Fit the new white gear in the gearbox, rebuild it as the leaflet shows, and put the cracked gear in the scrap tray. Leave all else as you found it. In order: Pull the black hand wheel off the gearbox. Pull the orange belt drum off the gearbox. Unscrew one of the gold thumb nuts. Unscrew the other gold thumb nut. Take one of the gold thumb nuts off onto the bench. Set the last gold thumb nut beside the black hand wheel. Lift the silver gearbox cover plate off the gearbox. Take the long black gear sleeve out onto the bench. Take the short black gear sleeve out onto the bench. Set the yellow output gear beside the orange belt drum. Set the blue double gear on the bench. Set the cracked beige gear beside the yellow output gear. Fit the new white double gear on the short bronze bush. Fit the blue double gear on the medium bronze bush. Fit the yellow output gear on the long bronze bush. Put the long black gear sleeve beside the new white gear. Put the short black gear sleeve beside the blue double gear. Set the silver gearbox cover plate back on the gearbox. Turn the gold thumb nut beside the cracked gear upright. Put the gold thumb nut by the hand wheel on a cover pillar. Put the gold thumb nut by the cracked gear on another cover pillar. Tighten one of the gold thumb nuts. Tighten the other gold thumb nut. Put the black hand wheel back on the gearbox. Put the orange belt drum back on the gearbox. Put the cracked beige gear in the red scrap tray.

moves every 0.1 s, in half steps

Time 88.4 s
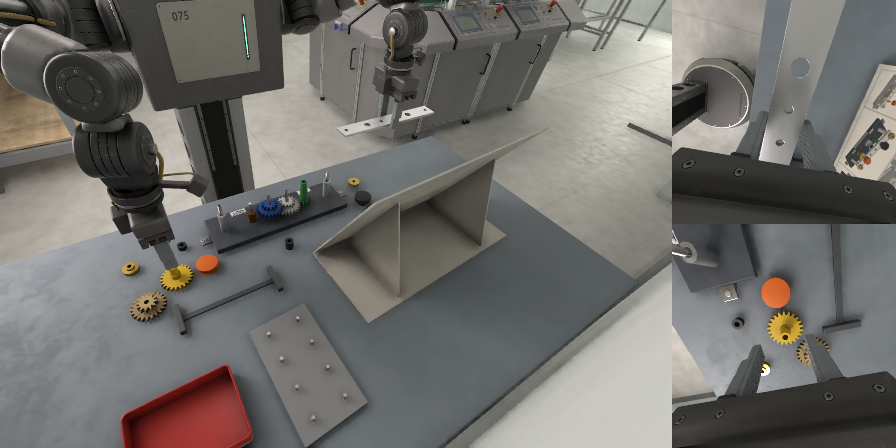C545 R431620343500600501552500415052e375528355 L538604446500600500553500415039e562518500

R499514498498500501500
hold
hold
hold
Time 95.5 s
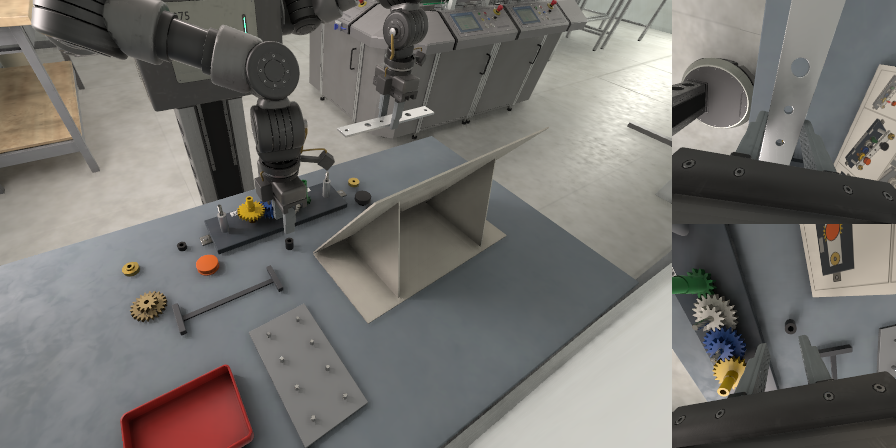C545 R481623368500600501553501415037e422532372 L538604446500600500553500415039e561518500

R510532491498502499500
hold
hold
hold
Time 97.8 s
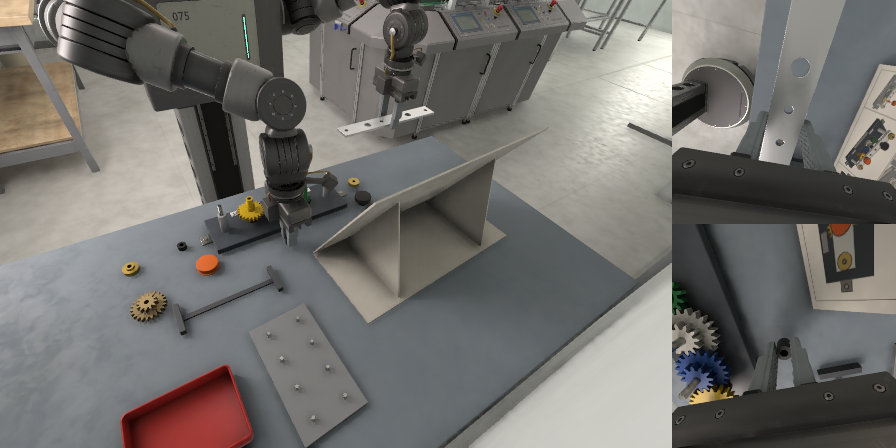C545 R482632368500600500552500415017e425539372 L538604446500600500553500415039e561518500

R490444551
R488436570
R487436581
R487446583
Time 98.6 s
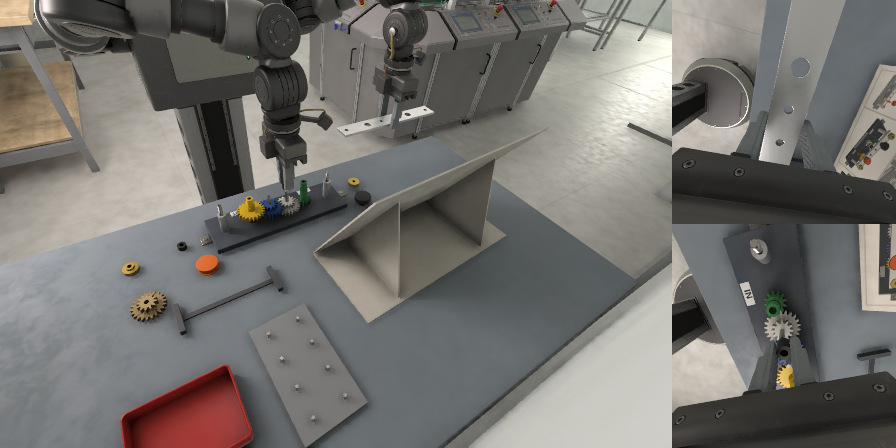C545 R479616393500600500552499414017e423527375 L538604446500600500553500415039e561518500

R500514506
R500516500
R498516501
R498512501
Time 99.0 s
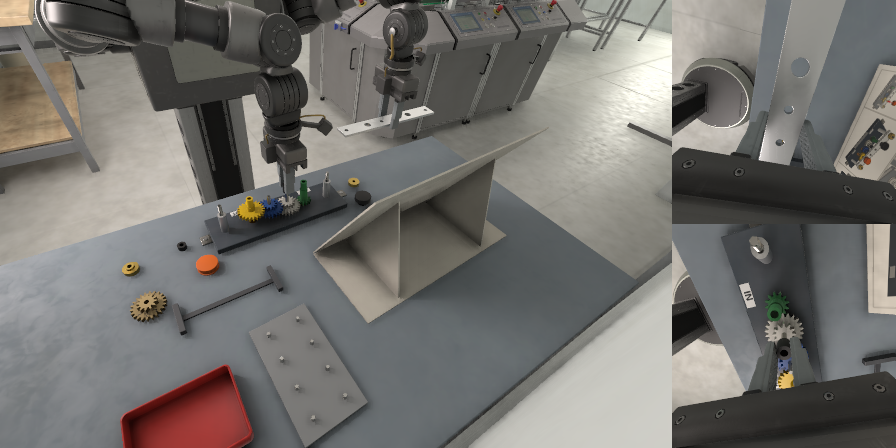C545 R479620393500600500552500415017e424529375 L538604446500600500553500415039e561518500

hold
hold
hold
R500508500
R500518500
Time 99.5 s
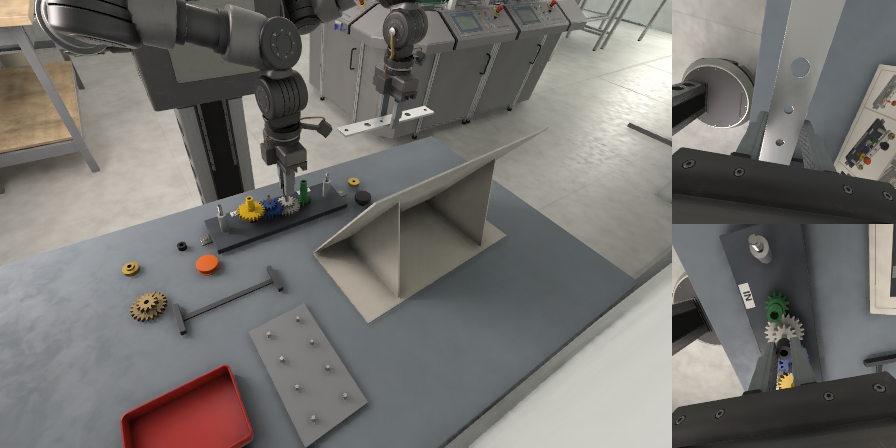C545 R479621393500600500552500414017e424530375 L538604446500600500553500415039e562518500

R500526500
R500526500
R500522500
R500516500
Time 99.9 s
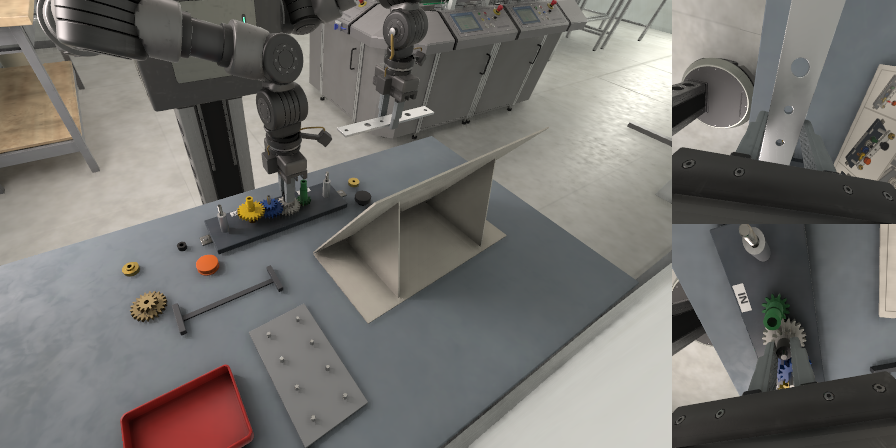C545 R479626393500600500552500414017e425533374 L538604446500600500553500415039e562518500

R500508500
hold
hold
R498500501500500500515
hold
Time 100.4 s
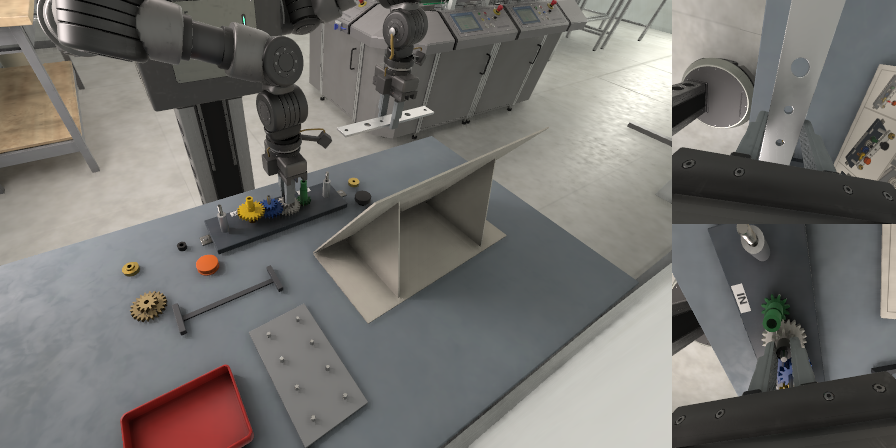C545 R479627393500600500552500415017e425534374 L538604446500600500553500415039e562518500

hold
R500500500
R500492500
R500476500
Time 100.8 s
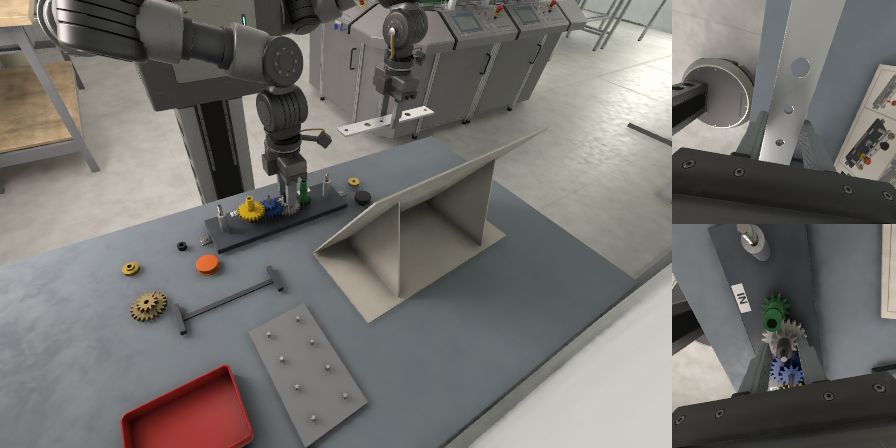C545 R479626393500600500552500415032e425534374 L538604446500600500553500415039e562518500

R498458499
R491448497
R475454487500500500504
R454468472
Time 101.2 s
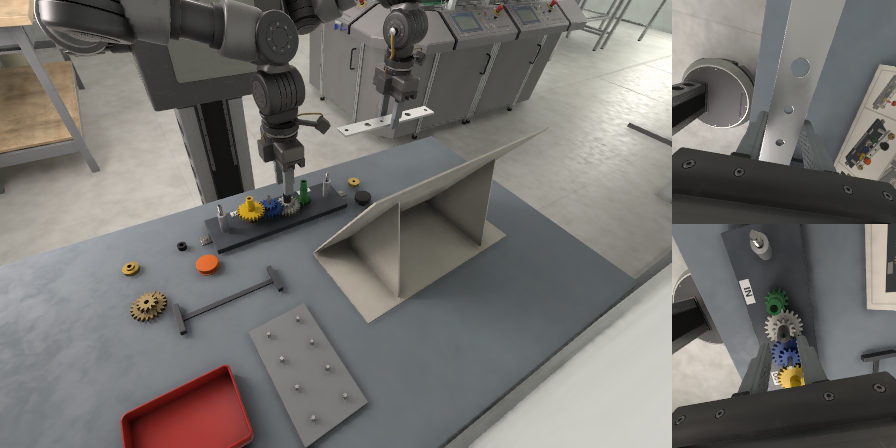C545 R477617392500600500552500414032e421527374 L538604446500600500553500415039e562518500

R434482459e435476465
R419488451
R409490448
R406492445
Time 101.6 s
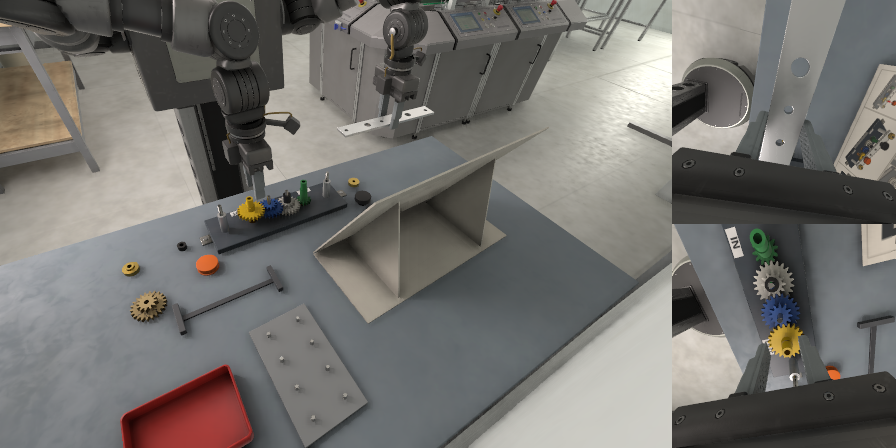C545 R461614383501600500552499415036e406524365 L538604446500600500553500415039e562518500

R404494445
R406500445
R409510446
R411526447
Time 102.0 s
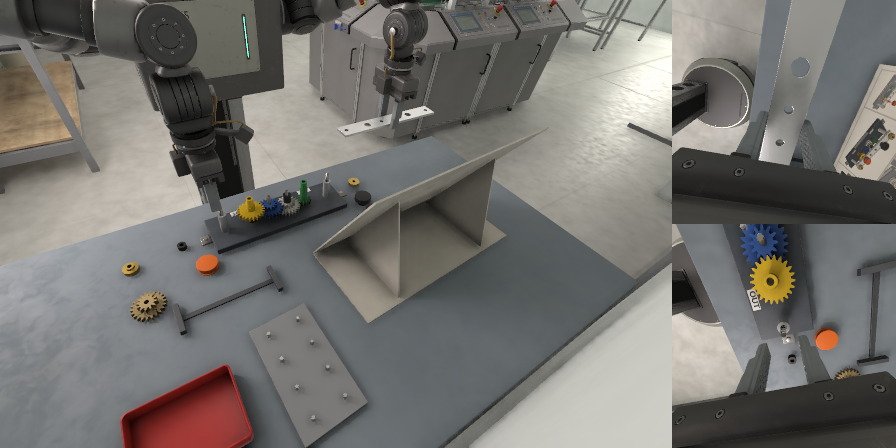C545 R444614373501600500552500415036e386524358 L538604446500600500553500415039e562518500

R420538455e425522479
R432548460
R454548472
R475544485
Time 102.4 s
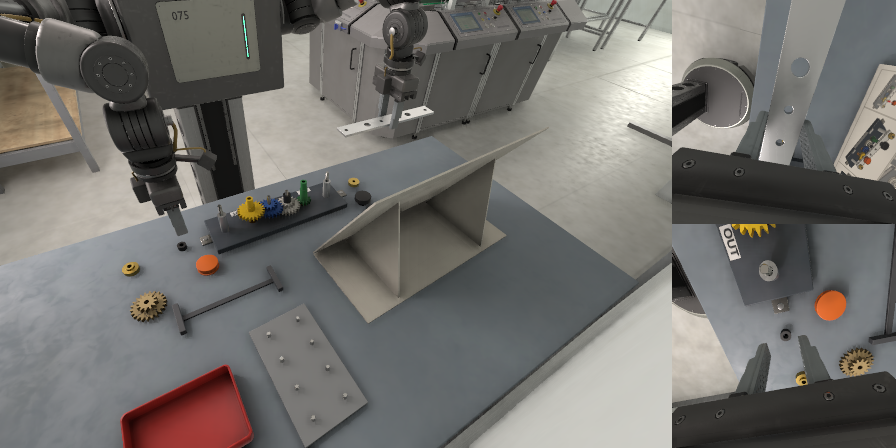C545 R429622364500600500552500415036e372530354 L538604446500600500553500415039e562518500

R492530494
R498516499
hold
hold
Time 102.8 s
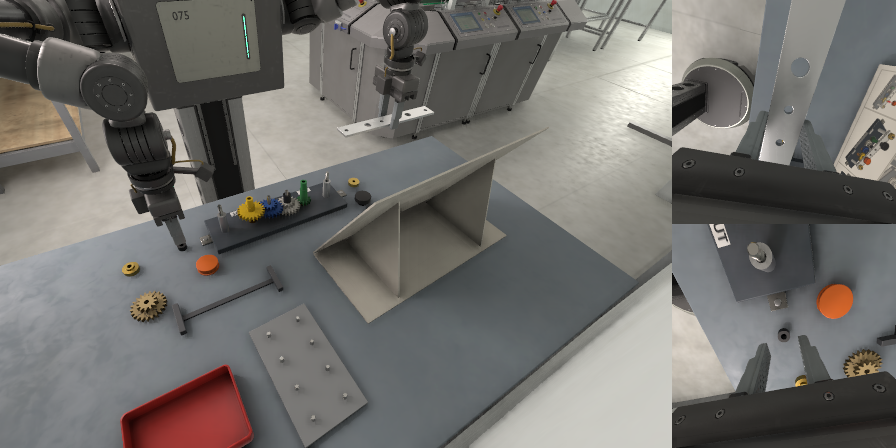C545 R427628362500600500552500415036e372533353 L538604446500600500553500415039e562518500

hold
R500508500500500500503
R500520500500500500496
R500534500
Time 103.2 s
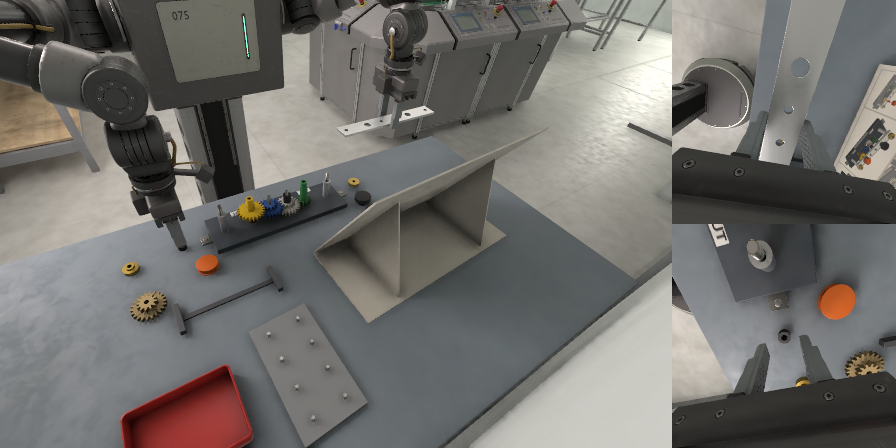C545 R427629363500600500552500415039e372534353 L538604446500600500553500415039e562518500

R500542500
R498538501
R500526500
R500514500
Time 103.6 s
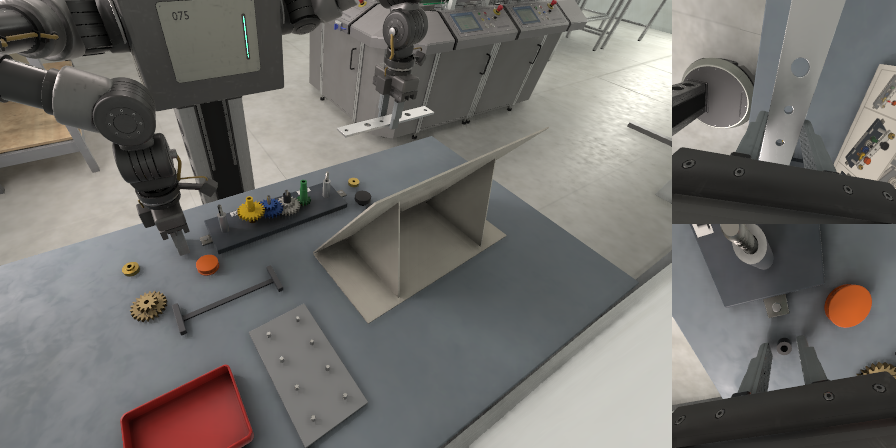C545 R427637362500600500552500415032e374540352 L538604446500600500553500415039e562518500

hold
hold
R501498502500500500476
hold
hold
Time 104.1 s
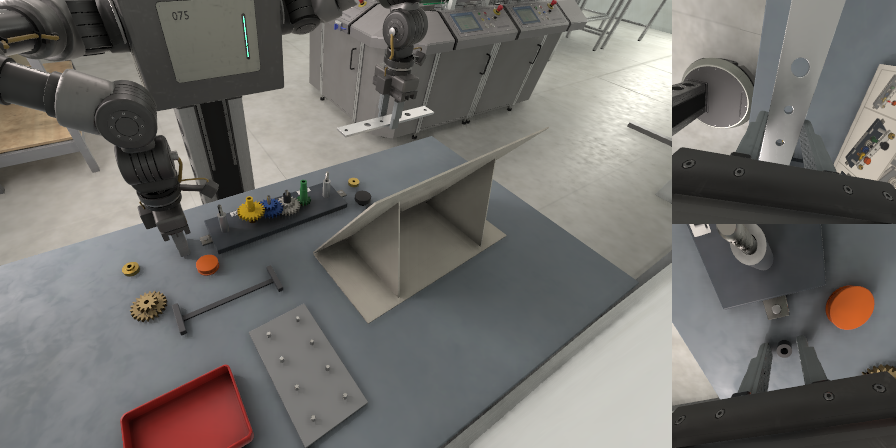C545 R427637363500600500552500415028e374540351 L538604446500600500553500415039e562518500

hold
hold
hold
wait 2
R500484500
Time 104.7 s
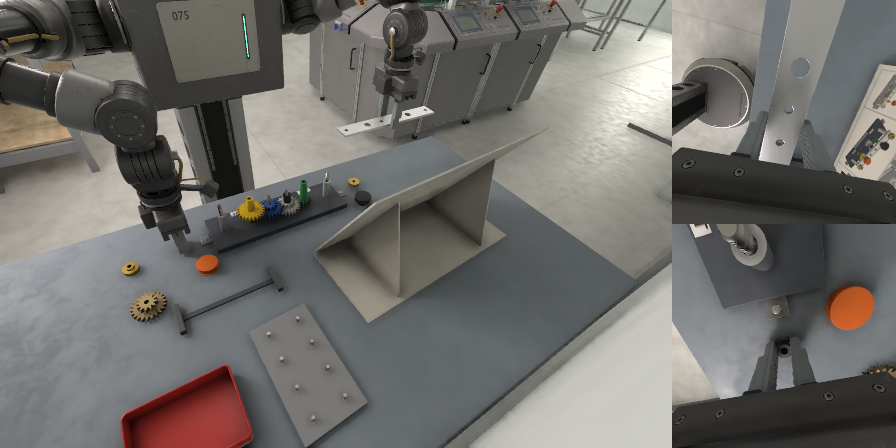C545 R427637363500600500552500415017e374540352 L538604446500600500553500415039e562518500

R500466500
R500446500
R498434501e487448512
R498426501
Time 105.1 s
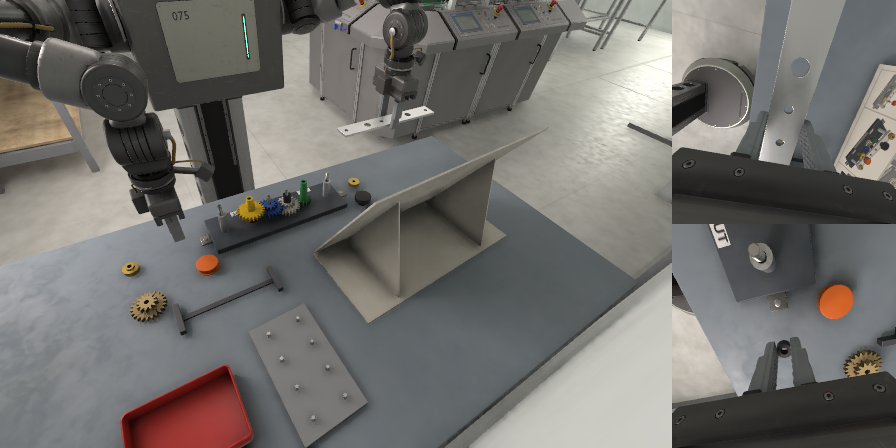C545 R427626362500600500552500415017e372533353 L538604446500600500553500415039e562518500

R502426501
R516436510
R533450519
R560470534
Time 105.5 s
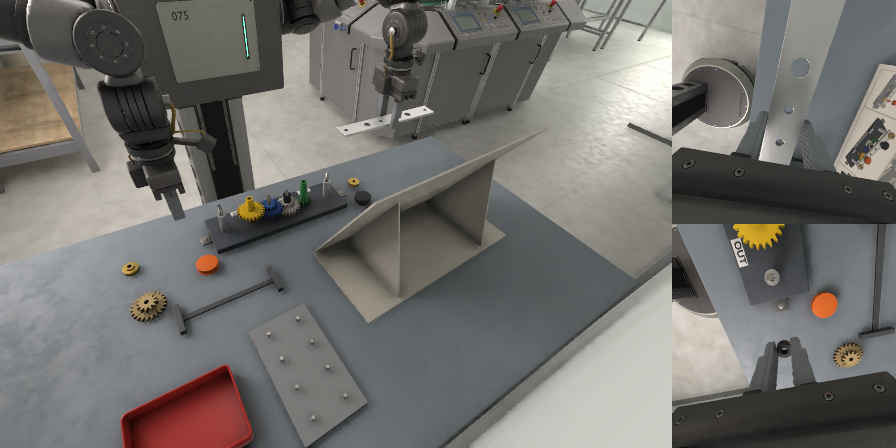C545 R430614364500600500552500414017e373524356 L538604446500600500553500415039e562518500

R581488547
R591498554
R594502555e600496527
R592504556
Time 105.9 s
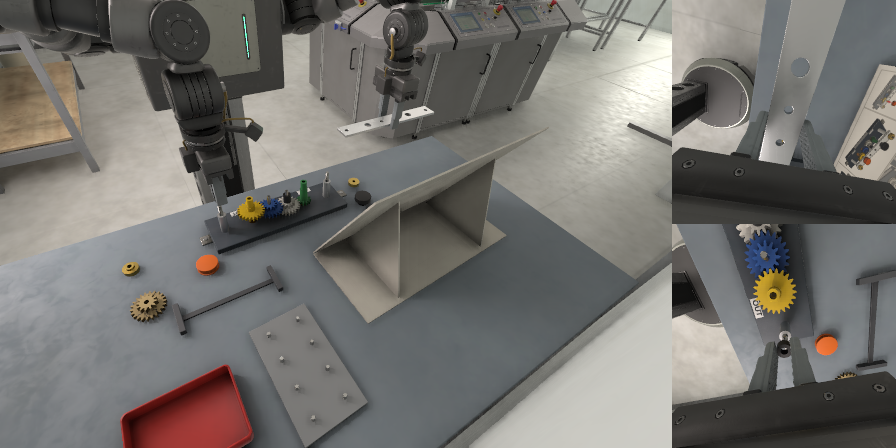C545 R448613375500600500552500414017e392523360 L538604446500600500553500415039e562518500

R590506557
R587510553
R579516547
R553520532
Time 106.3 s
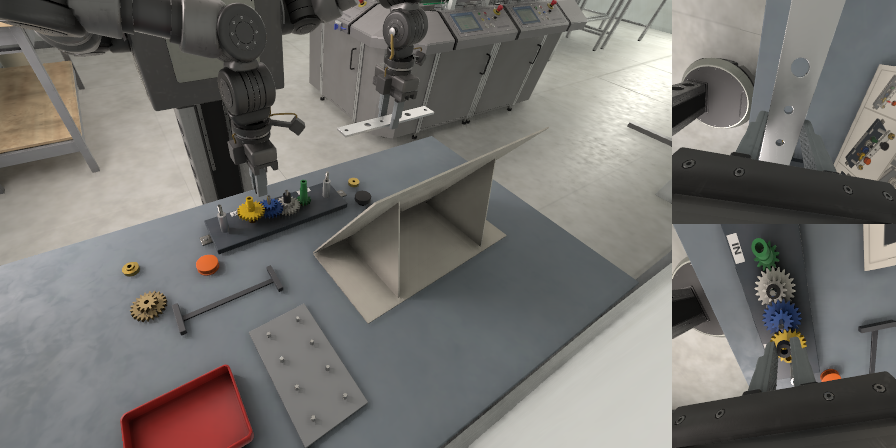C545 R467616386500600500552500415017e411525368 L538604446500600500553500415039e562518500

R530520518
R511516507
R501514502
R498516499
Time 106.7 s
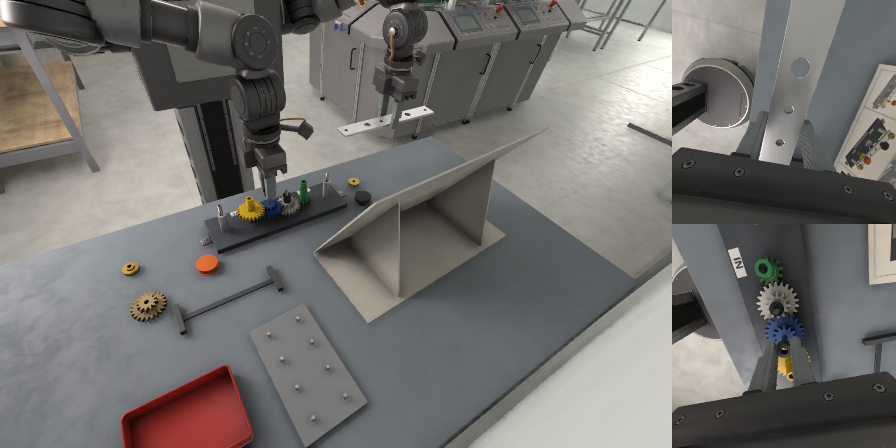C545 R469619388500600500552500414017e415528369 L538604446500600500553500415039e562518500

R500516500
R500510500
R500504500
hold
hold
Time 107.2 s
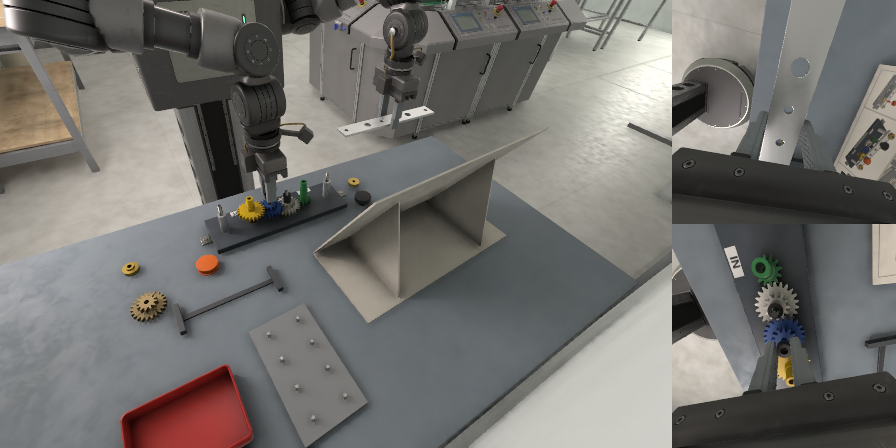C545 R469621388500600500552500415017e416529369 L538604446500600500553500415039e562518500

R500508500
R501518502
R499522502
R500518500
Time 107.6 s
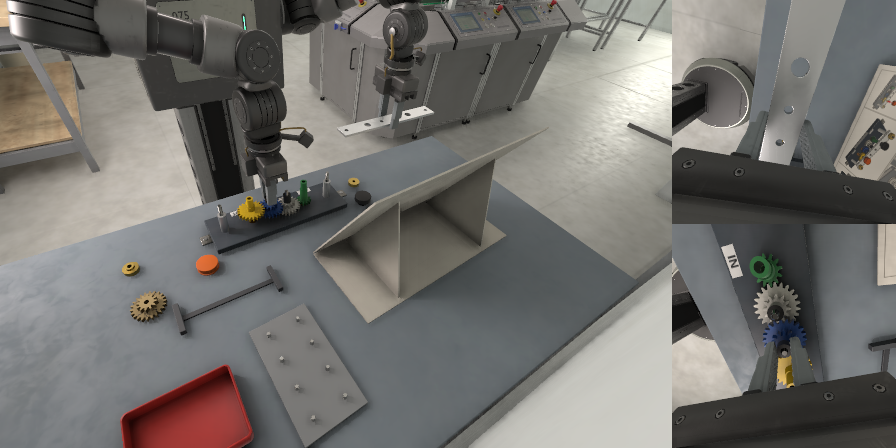C545 R469624388500600500552500415017e416531368 L538604446500600500553500415039e562518500

R500512500
hold
hold
R498500501500500500515
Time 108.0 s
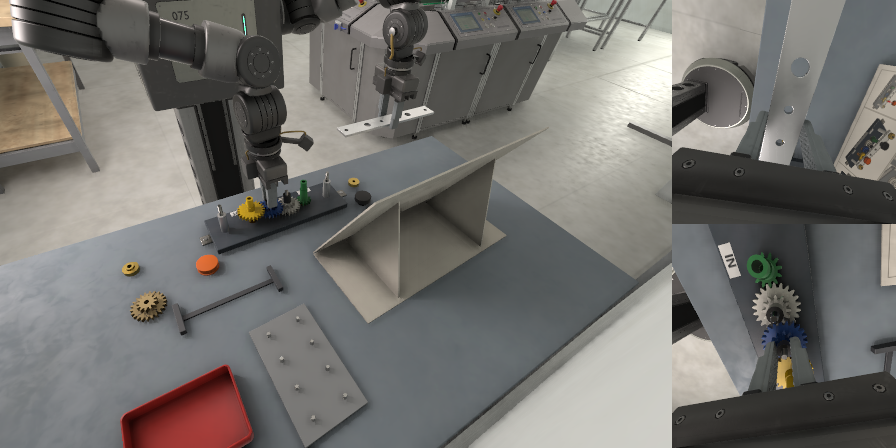C545 R470625388500600500552500415017e417532368 L538604446500600500553500415039e562518500

hold
hold
hold
R500498500 L498500499
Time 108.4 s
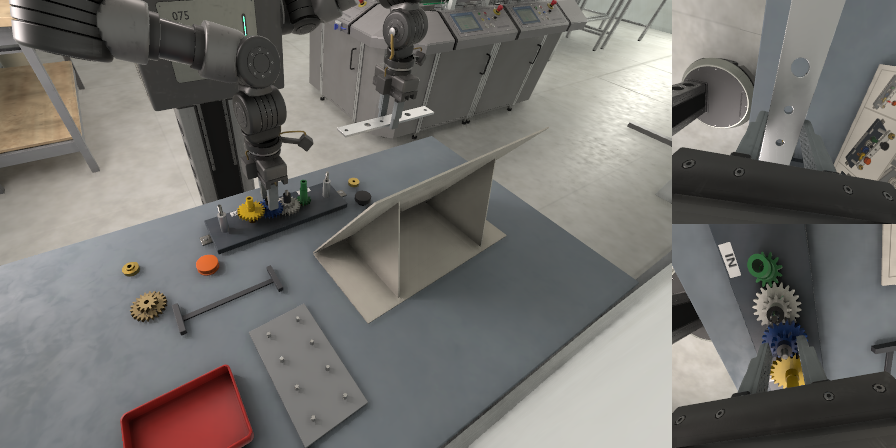C545 R469625388500600500552500415032e416532368 L538604446500600500553500415039e562518500

R500484500 L486502488
R499464498 L470504476
R495444497502500499500 L447506455
R488434493503502497504 L428510440e469486411
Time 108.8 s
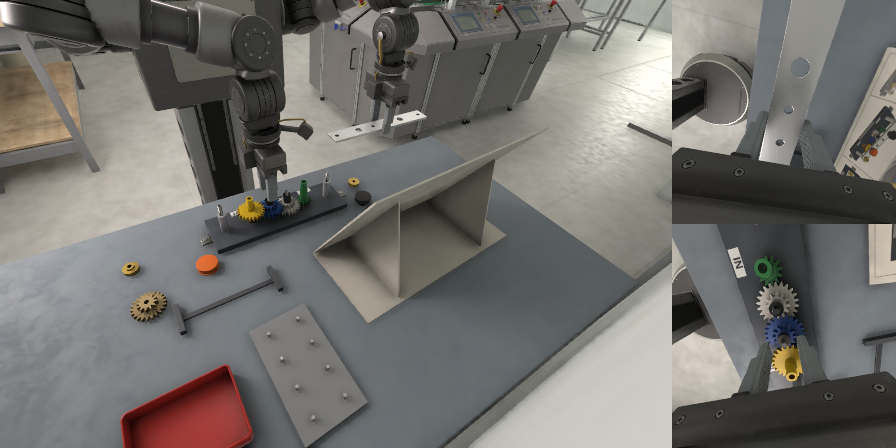C545 R469617388500600500552500414032e415528369 L531605440500600500553500415039e560517493

R467448481505506490500 L418512428e459486397
R447470468508510485508 L413512426e452492395
R427488453513514480500e370506443 L410512423e448500397
R417494446513518475504 L410514423e441502399
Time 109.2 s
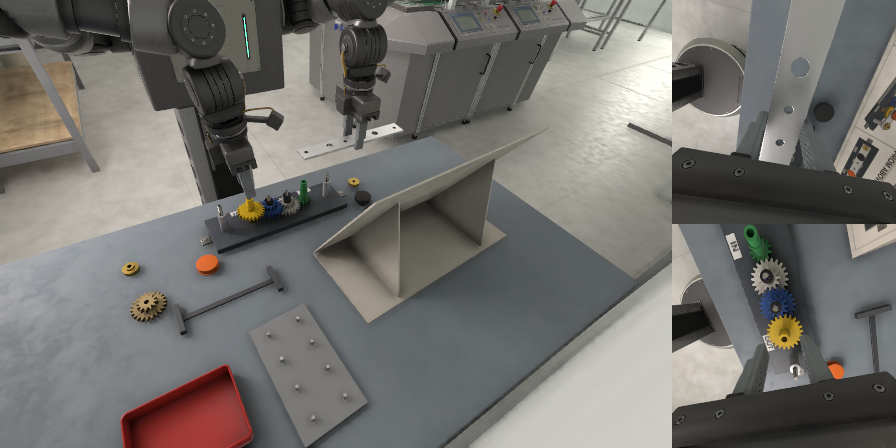C545 R458611380512599506545500411044e397525361 L513608424500600500553500415039e550515471

R410496443513518473500 L413514426
R411498445512518471500 L414512428
R415506446514518469500 L414512428
R417516446512520465500 L416514427
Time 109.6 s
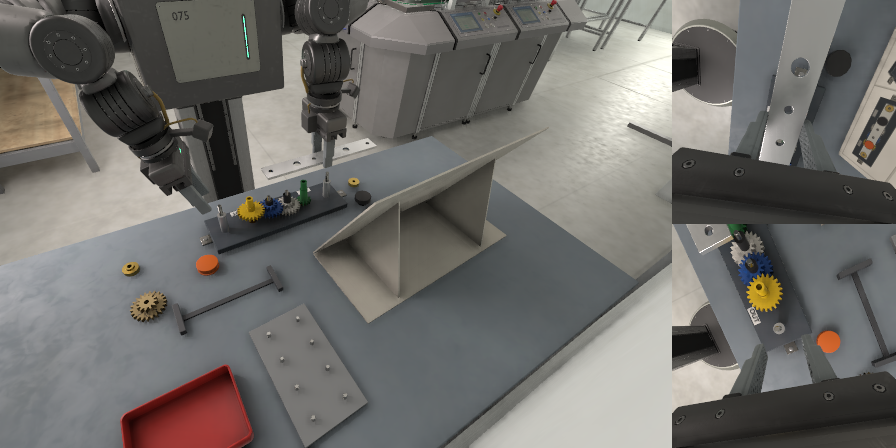C545 R442611370531594511534500406044e361533353 L498611411500600500553500415039e537518452

R419526445511522461500 L415514425500500500500e416512423
R419534445511522459505 L416514427e412512428
R421538446510522457500 L420510434e417514439
R422538448510522457497 L433510443e427516453
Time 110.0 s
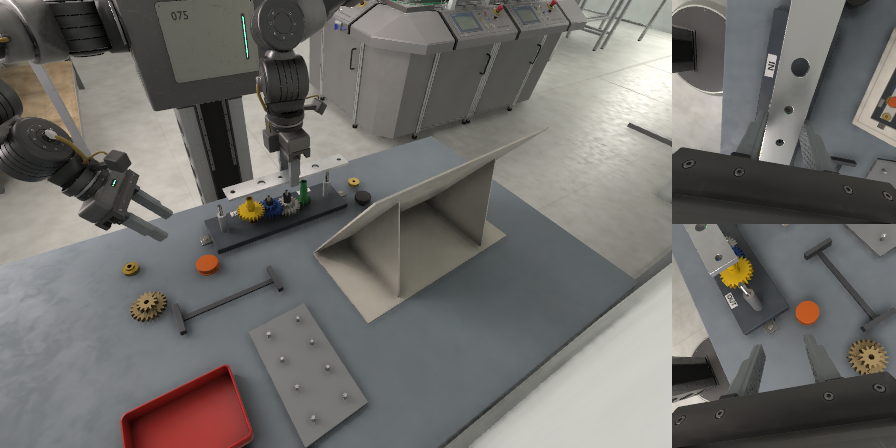C545 R424619358562578511517500401049e325551359 L478614394501600501553500415039e519520437

R424536448506522458500 L455510461
R428532448504522459500 L477510480
R444524460501518468500 L494512493
R460516472500512479500 L502516499
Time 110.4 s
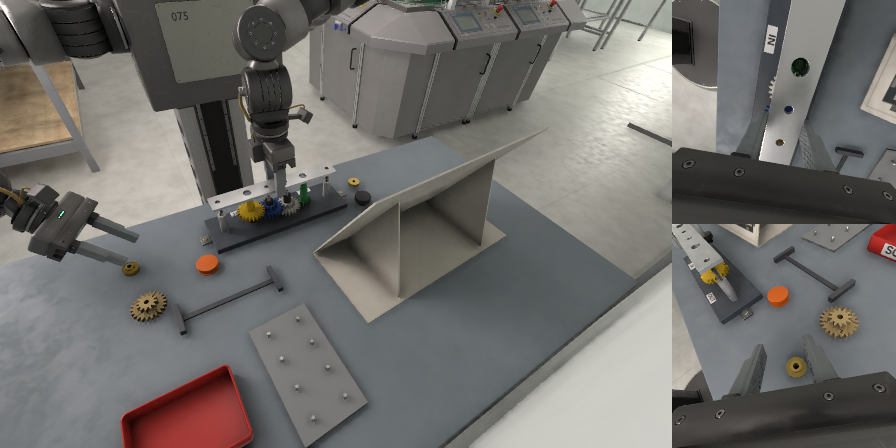C545 R410625348580560503504500400046e303562374 L473617390501600500553500415039e512523433

R483508486501506489500 L502518501
R494504495501502496500 L502518501
L500510500
hold
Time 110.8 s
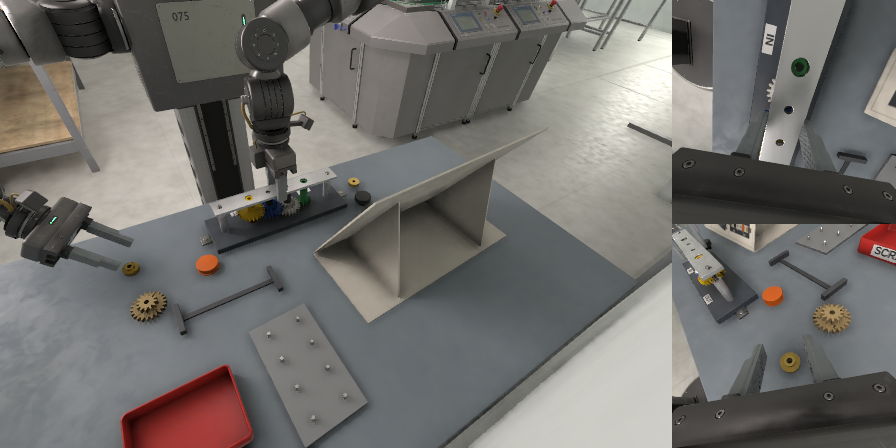C545 R409626347582557502502500400046e300563376 L474620390500600501553500415039e513526432

hold
hold
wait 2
L501508502
L501518502
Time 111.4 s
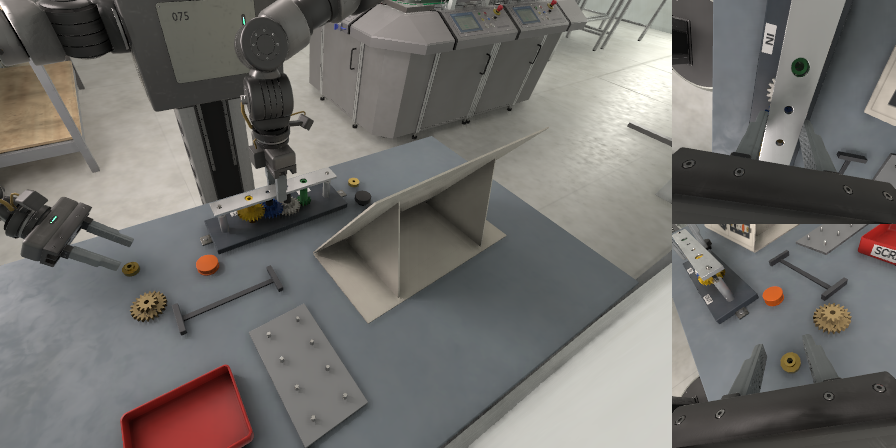C545 R409626347582557502502500400046e300563376 L474620390500600500553500415039e513526432

L501522502
L501518502
L501510502
hold
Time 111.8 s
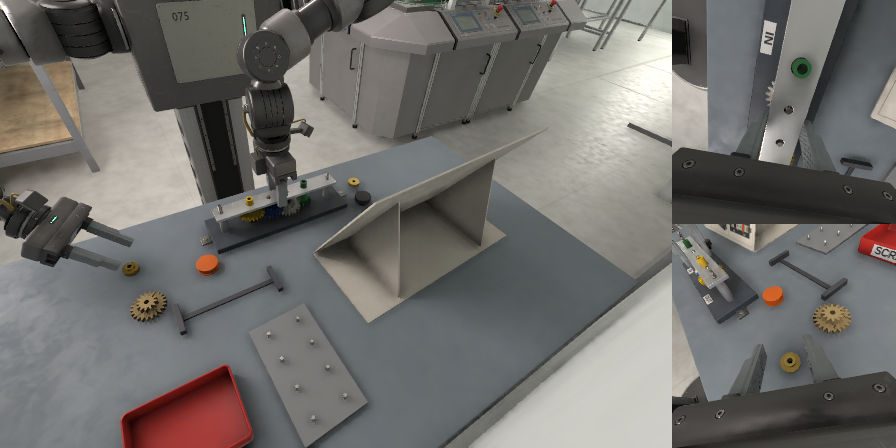C545 R409626347582557502502500400046e300563376 L474624391500600500553500415039e513529431

hold
hold
L502502499500500500517
hold
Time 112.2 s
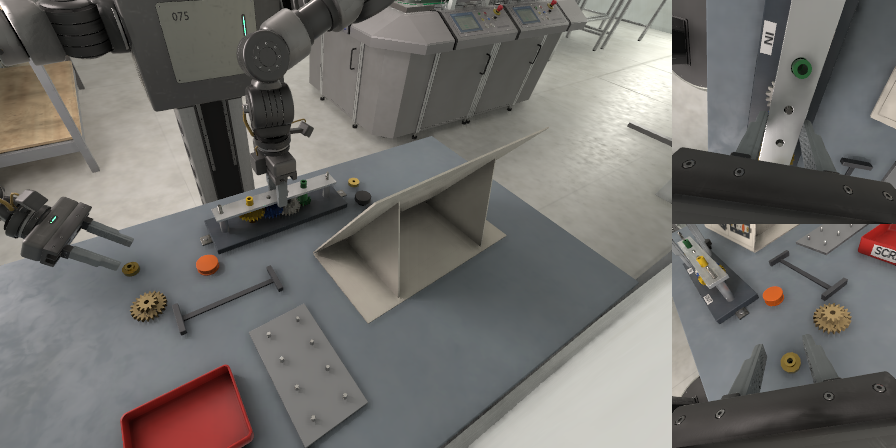C545 R409626347582557502502500400046e300563376 L474624391500600500553500415039e513529431

hold
hold
L500496500
R500502500 L499480502
